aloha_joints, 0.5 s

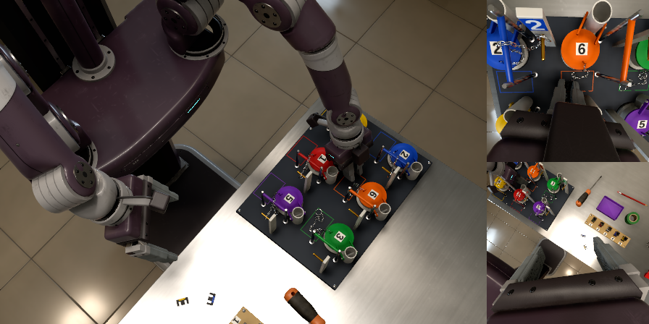R joints 9 -8 -5 148 36 34 98, 324 -158 301, 33 28 -90, 69 -73 3, 94. L joints 9 14 75 67 39 9 -57, 463 233 22, 30 -5 -95, -17 -99 0, 14. Torso joints 755. Base. Camera 616 -226 1121, -30 27 -92, 76 65 -6
[0.163, 0.252, 1.310, 1.162, 0.679, 0.159, -0.991, 0.15, 0.165, -0.144, -0.089, 2.580, 0.637, 0.586, 1.714, 1.00, 0.755, 0.000, 0.000, 0.000]

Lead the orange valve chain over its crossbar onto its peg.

[0.159, 0.272, 1.321, 1.133, 0.687, 0.156, -0.996, 0.15, 0.165, -0.143, -0.089, 2.580, 0.637, 0.586, 1.714, 1.00, 0.755, 0.000, 0.000, 0.000]
